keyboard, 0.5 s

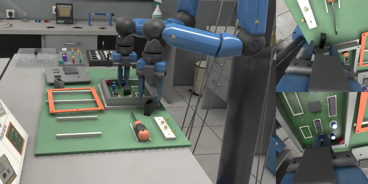R -39 433 1318, 0 100 0, -98 0 -20, 14. L 61 404 1100, 0 100 0, -96 0 27, 54. Base. Camera 1342, 2 34 94, 100 -5 0

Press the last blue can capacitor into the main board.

R> f15 w1 x14
